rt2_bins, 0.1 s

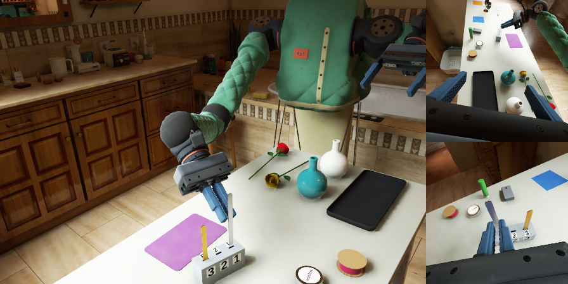R 1076 132 118, 35 74 -57, 91 -42 0, 9. L 639 337 286, 72 -32 -61, -43 -90 -4, 110. Camera 1545 415 511, -77 -50 -40, -53 85 -4

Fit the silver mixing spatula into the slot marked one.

0 128 128 127 128 128 128 245 128 128 128 128 128 128 0
